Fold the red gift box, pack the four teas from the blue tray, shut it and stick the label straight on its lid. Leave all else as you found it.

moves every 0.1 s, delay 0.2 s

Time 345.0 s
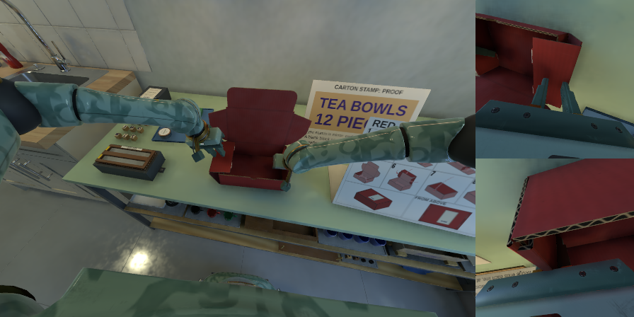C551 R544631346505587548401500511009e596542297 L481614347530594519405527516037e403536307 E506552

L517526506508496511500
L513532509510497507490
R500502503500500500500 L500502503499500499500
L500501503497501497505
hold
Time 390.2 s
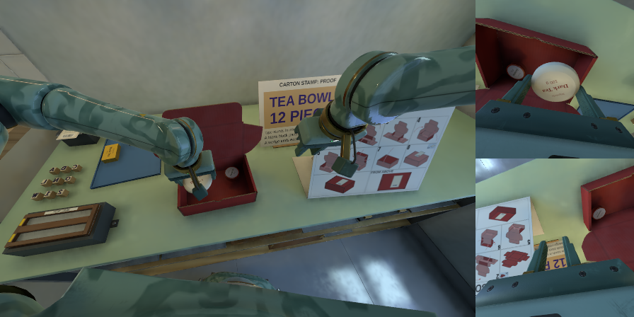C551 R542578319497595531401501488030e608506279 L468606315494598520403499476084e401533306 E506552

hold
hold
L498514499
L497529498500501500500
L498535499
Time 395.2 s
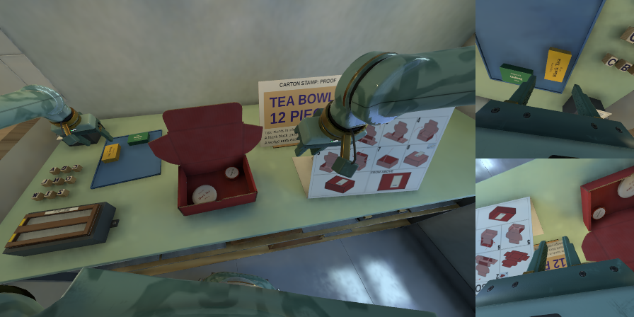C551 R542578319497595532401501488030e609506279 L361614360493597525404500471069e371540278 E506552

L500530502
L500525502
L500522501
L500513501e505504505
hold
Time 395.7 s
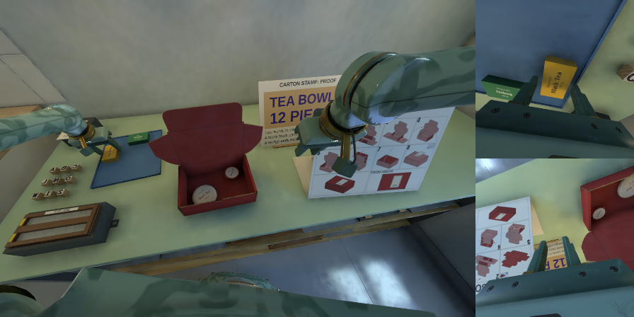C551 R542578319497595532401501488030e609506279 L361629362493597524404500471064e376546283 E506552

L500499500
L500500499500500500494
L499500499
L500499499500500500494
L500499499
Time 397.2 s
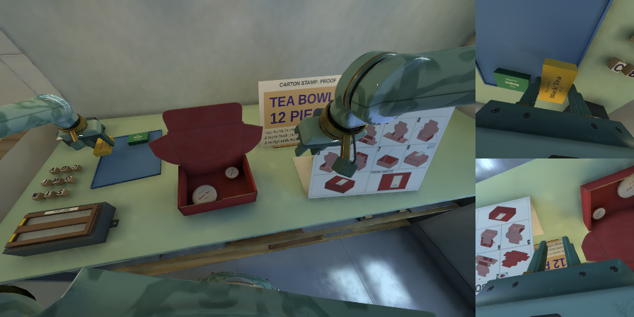C551 R542578319497595531401501488030e609506279 L362615360493597525404500472050e371540277 E506552

L534486470499515500500
L540493466499517500500
L542495464499517500500
L542495463499518500500
L543495463499518500500
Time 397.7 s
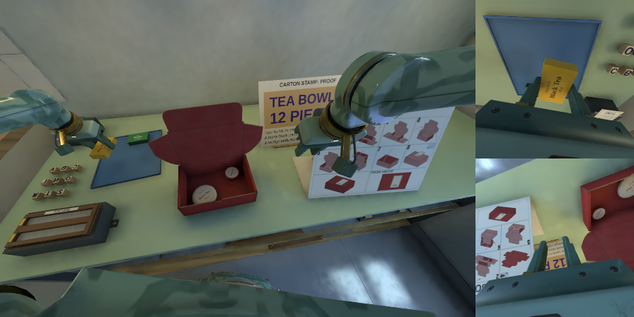C551 R542578319497595531401501488030e609506279 L377608347498597526400499493050e366538265 E506552

L543496463499518500500
L543496464498518500500
L543496465498518500500
L544495466499518500500
L546493467499517500500
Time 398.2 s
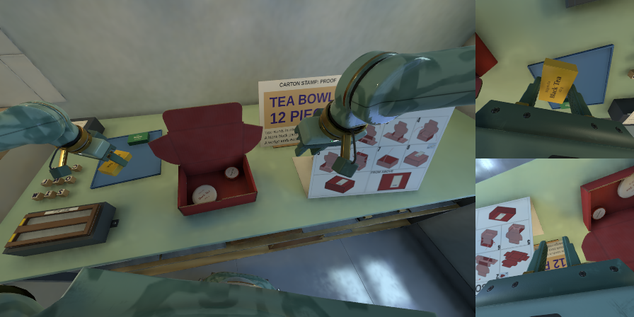C551 R542578319497595531401501488030e609506279 L401606327505597524404498528050e362538253 E506552

L547492469499517500500
L547492471499517500500
L548492474499517500500e504496521
L551495482498516500500e509493535
L552498492499517500500
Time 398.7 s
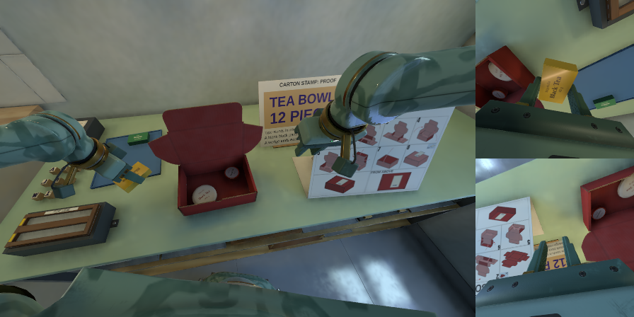C551 R542578319497595531401501488030e609506279 L423602313511597521415498552050e362538254 E506552

L554502499499517500500
L554502504499517500500
L554503506499517500500
L555503507499518499500
L555503507500518499500
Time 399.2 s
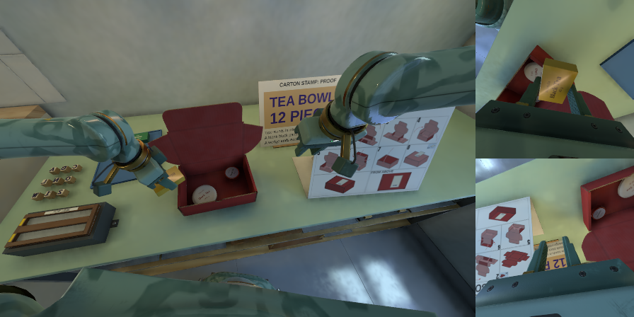C551 R542578319497595532401501488030e609506279 L452602312515598515437498577050e376535284 E506552

L555503507500517499500
L555503507500517500500e548500537
L555504507500517500500e551500533
L555504507500517500500
L550503506499516499500
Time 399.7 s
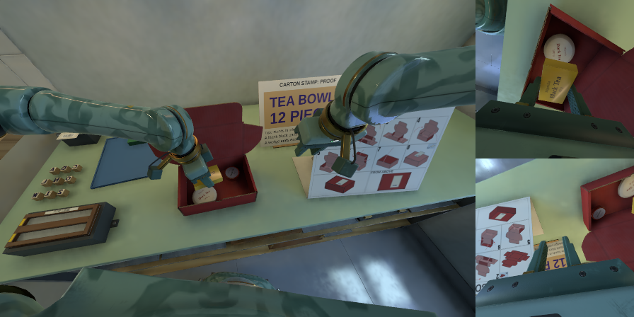C551 R542578319497595532401501488030e609506279 L478604316518598509461499592050e395535302 E506552

L533501504499511499500
L513500501
hold
hold
hold
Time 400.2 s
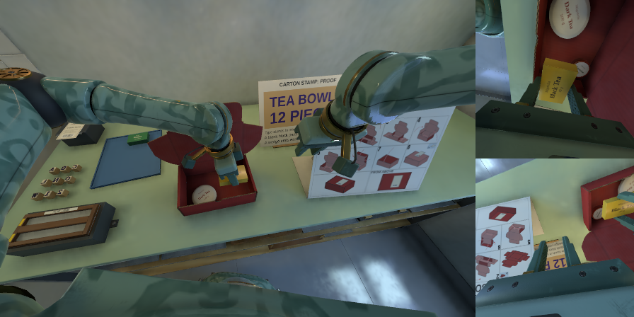C551 R542578319497595532401501488030e609506279 L494605318520598504478500598050e413536311 E506552

hold
L500514500
L500528500
L500534500501501500500
L500533500
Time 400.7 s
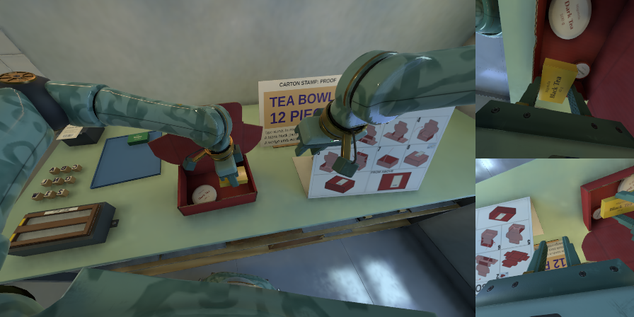C551 R542578319497595532401501488030e609506279 L494611319520598504478501598050e413540311 E506552

L500531499
L500530499
L500525500
L500520500
L500514500
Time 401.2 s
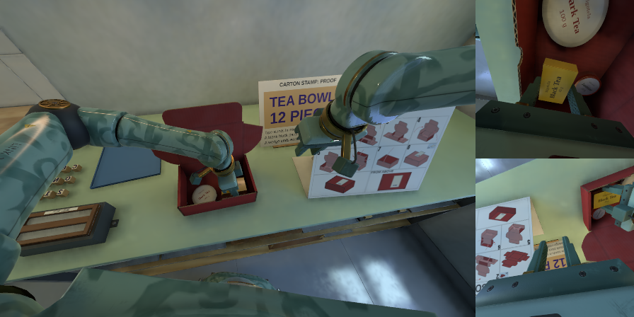C551 R542578319497595532401501488030e609506279 L494626319520598505479500598050e415549311 E506552

L500509499500500500510
L500504499500500500508
hold
L500500500
L500496500
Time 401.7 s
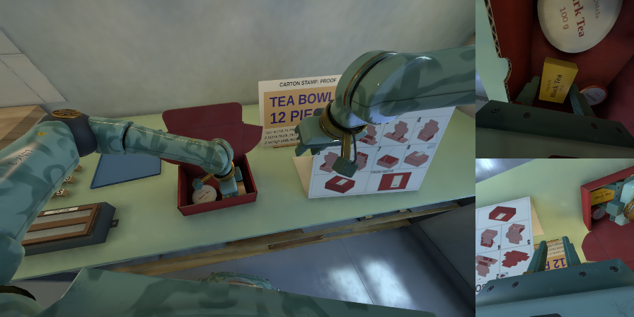C551 R542578319497595532401501488030e609506279 L494632319520598505479500598058e415554310 E506552

L500479500
L500460499
L499451499
L498451499500499500500
L489460498500497500500
L477470497500493499500
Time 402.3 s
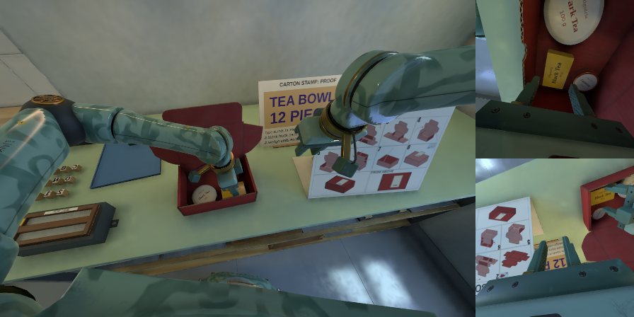C551 R542578319497595532401501488030e609506279 L494616319520598505479499598058e413542311 E506552

L461482496501488499500
L451492494502485499500
L445497493503483499500
L445497493503483498500
L445497493502483498500
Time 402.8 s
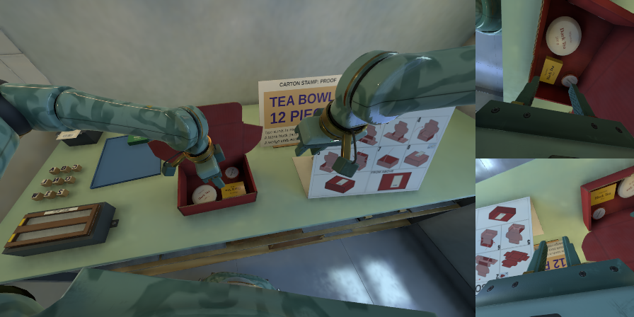C551 R542578319497595531401501488030e609506279 L480605317521597510464498593058e398536305 E506552

L445498493502483499500
L444498494502483499500
L445498494502483499500
L445498495502483499500
L445499497502483499500
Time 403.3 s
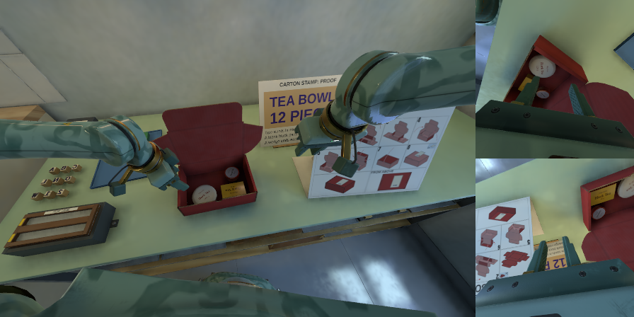C551 R542578319497595531401501488030e609506279 L449603313519596522436496576058e370537274 E506552

L447502505502484499500
L448504514502484499500
L451507523502485500500
L454508528503486500504
L457508533503485499500
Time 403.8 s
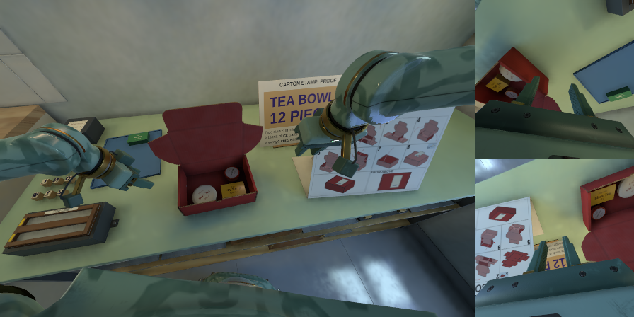C551 R542578319497595532401501488030e609506279 L422604315514594530416495554058e361539250 E506552

L462507537503484498509
L469506543503484498500
L476504548503484499509
L479503551503483499500e509497536
L480503552503483499509
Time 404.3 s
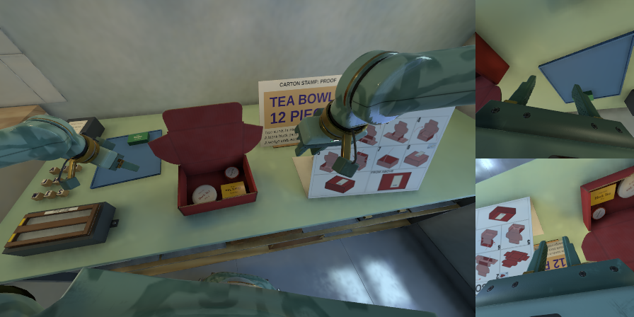C551 R542578319497595532401501488030e609506279 L402608334507592537405496529081e363539255 E506552

L480502552503483499500
L481504551503483498509
L481503552503483498500
L480503552503482499509
L481503552503482499500
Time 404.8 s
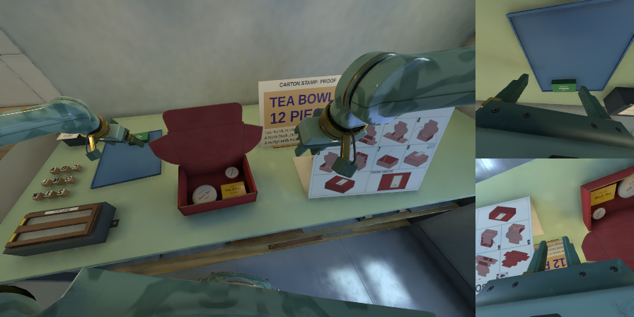C551 R542578319497595532401501488030e609506279 L392611358499591541400497502098e368539271 E506552

L483503548504484499500
L490502531503490499500
hold
hold
hold
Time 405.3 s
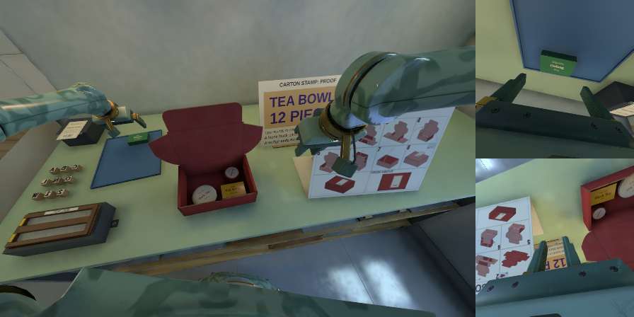C551 R542578319497595531401501488030e609506279 L382613382489589544403500475107e380542289 E506552

L499516502500499501500
L498531504500498500500
L499535505e513514511
L499528504
L500524503
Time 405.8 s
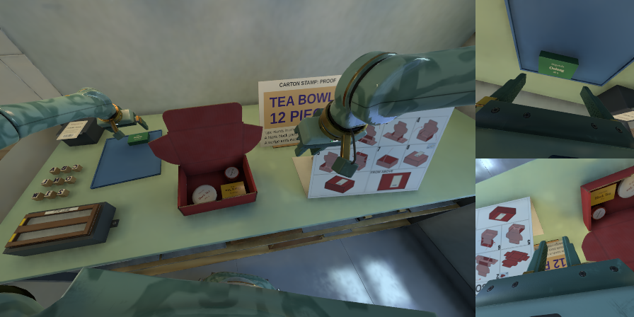C551 R542578319497595532401501488030e609506279 L381619383488589544404500473107e382545291 E506552

L500522502
L500514502
hold
hold
L500499499500500500494
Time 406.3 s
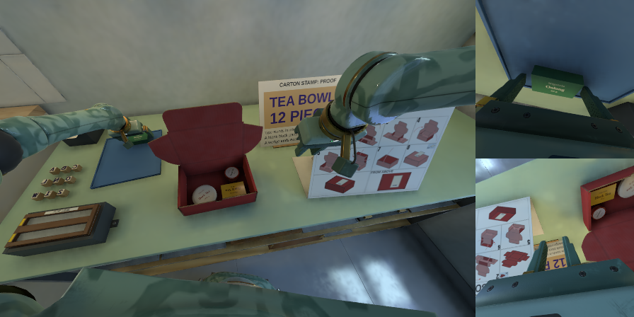C551 R542578319497595531401501488030e609506279 L381631384488589544404500473107e388551295 E506552

hold
L500499499500500500494
L500499499
L500499499500500500494
hold
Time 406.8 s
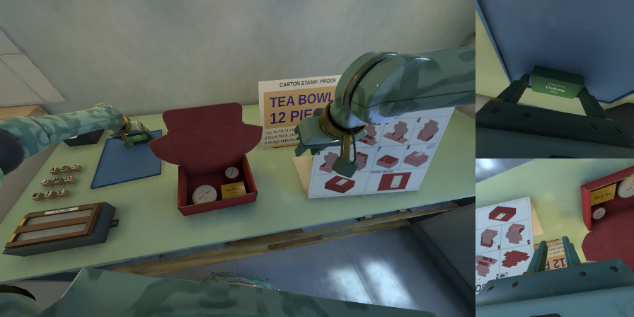C551 R542578319497595531401501488030e609506279 L381631384488589544404500473095e387551295 E506552

L500500500500500500494
hold
L500500500500500500494
hold
L500498500500500500494
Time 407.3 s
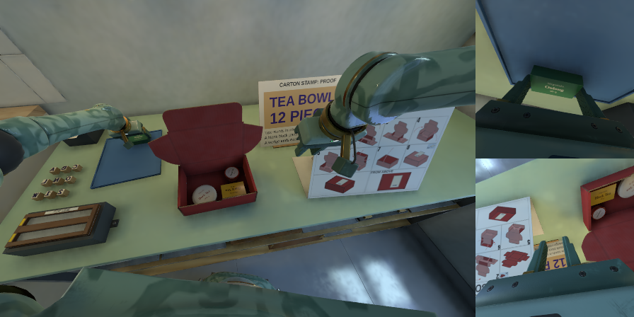C551 R542578319497595532401501488030e609506279 L381631384488589544404500473084e387551295 E506552

L500488498
L500476496
L501464494
L503460492
L505461484499500500500
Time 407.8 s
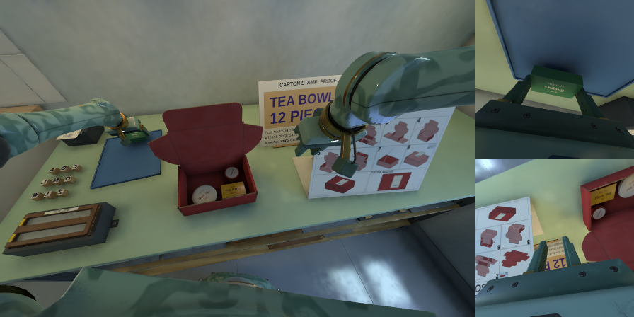C551 R542578319497595531401501488030e609506279 L381623383488589544404500473083e384546292 E506552

L508466474497501500500
L512477462496501499500e478484474
L515486452494501498500e478487470
L517493447493502498500e479492467
L517494445493502498500
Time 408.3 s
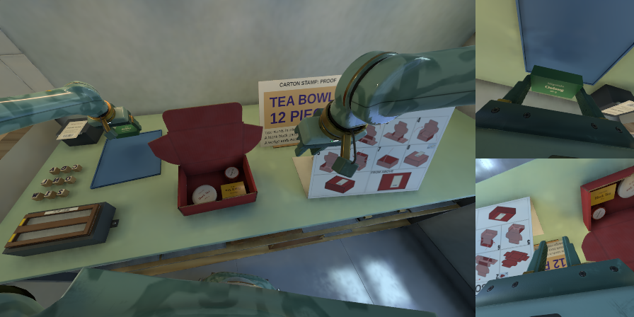C551 R542578319497595531401501488030e609506279 L386608368489591540404500474083e373537280 E506552

L518495445493502499500
L518495445493502499500
L518495446493502498500
L519494446493502498500
L523494450493502498500
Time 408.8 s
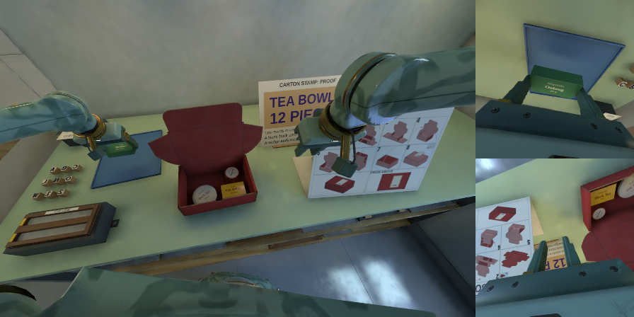C551 R542578319497595531401501488030e609506279 L396606340493595530403500477083e365537263 E506552

L529494454494501499500
L536494458495500499500
L541494462496500499500
L544494468496501499500
L547495474
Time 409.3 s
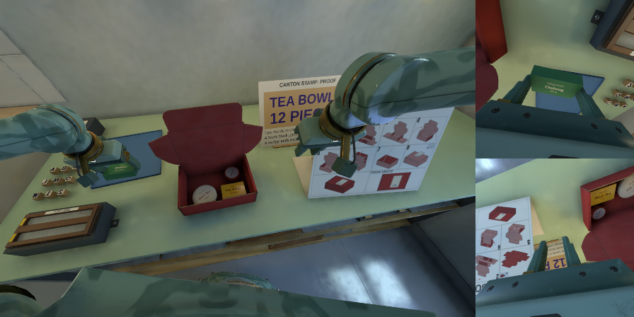C551 R542578319497595531401501488030e609506279 L412602318495597522402500479083e363538257 E506552

L549496487e516490543
L552498499501500500500e525488555
L553498509502500500500e534486560
L554500514502500499500
L552501519503500500500
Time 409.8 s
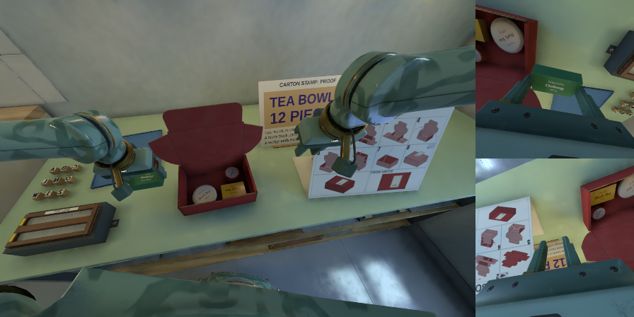C551 R542578319497595532401501488030e609506279 L435601313495598521402499479083e369534273 E506552

L550503523505500500500
L548505527506501500500
L543507528505501500500
L527505520504500500500
L511501508502500499500
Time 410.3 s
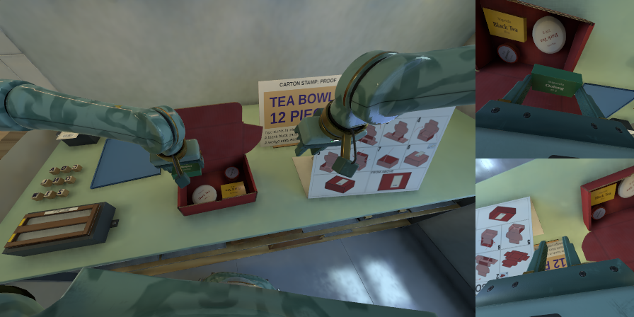C551 R542578319497595532401501488030e609506279 L460602325493596528402499479083e392530300 E506552

hold
hold
hold
hold
hold
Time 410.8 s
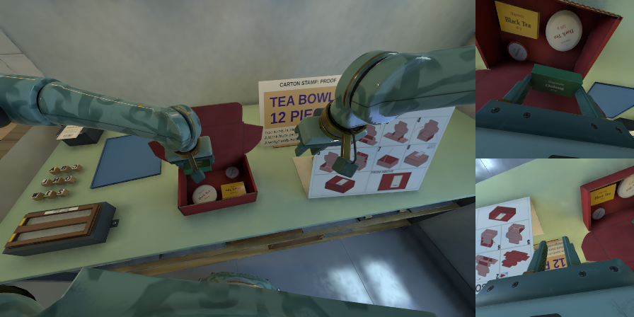C551 R542578319497595532401501488030e609506279 L465603328494595530402500479083e399531305 E506552

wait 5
L499499499
hold
hold
L499500500
hold
L500502500
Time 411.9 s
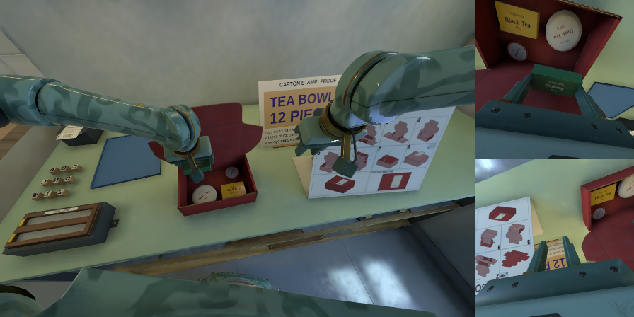C551 R542578319497595531401501488030e609506279 L464603328494595530402500479083e399531304 E506552

L500512501
L499525503
L498531505
L498530505
L499527504
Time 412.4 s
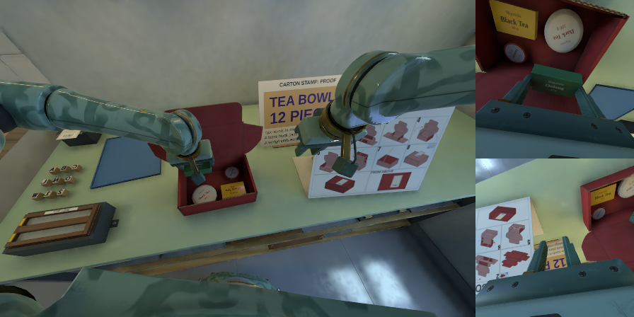C551 R542578319497595532401501488030e609506279 L464608329493595530402500479083e399535305 E506552

L500526503
L500525502
L499524502
L499520502
L499515501
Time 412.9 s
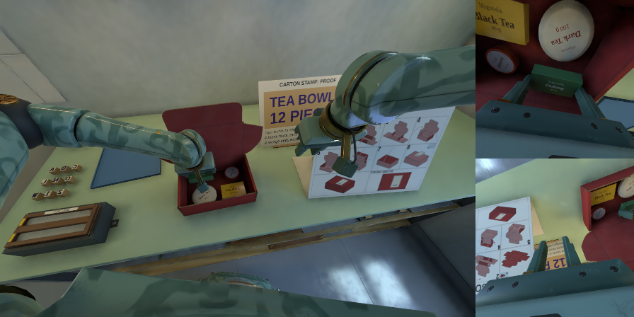C551 R542578319497595531401501488030e609506279 L463625331493595530402500479083e401546305 E506552

L500510500
L500507500500499500510
L500504500500500500508
hold
hold
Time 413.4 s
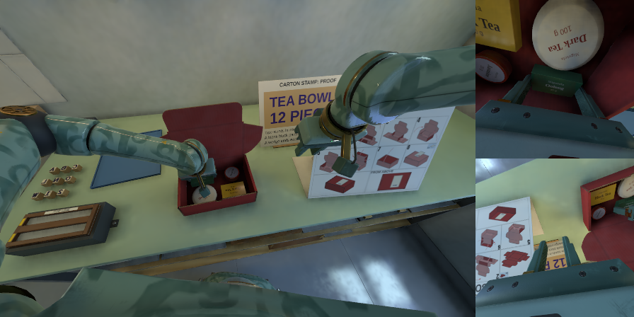C551 R542578319497595532401501488030e609506279 L463631332493595530402499478093e402550305 E506552

L501496499
L501481497
L501465495
L501457493
L501455493
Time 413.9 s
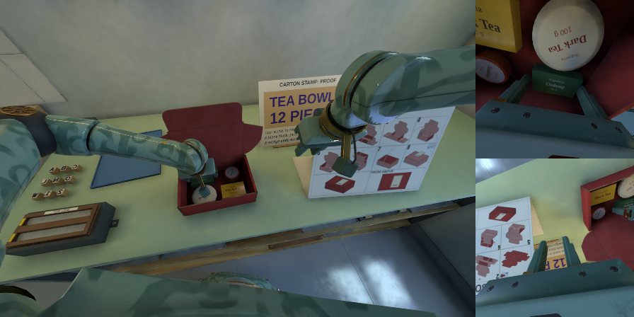C551 R542578319497595531401501488030e609506279 L463629332493595530402500479091e401548305 E506552

L501457493499501499500
L500460492499504498500
L499466490499508497500
L499472488499512495494
L499475487498514493500
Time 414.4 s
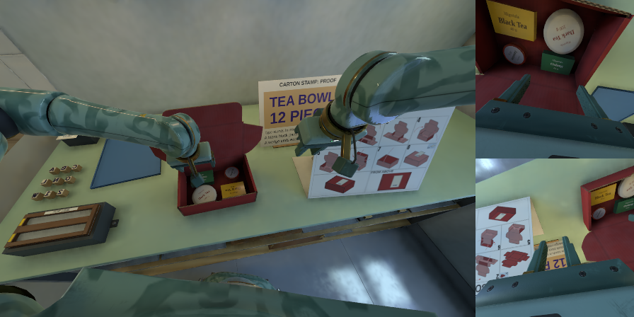C551 R542578319497595531401501488030e609506279 L464607328496595530402502482091e397535303 E506552

L499475487498515493494
L499476487498515493500
L499478487498514494494
L500485492499509496500
L500494497499504498494
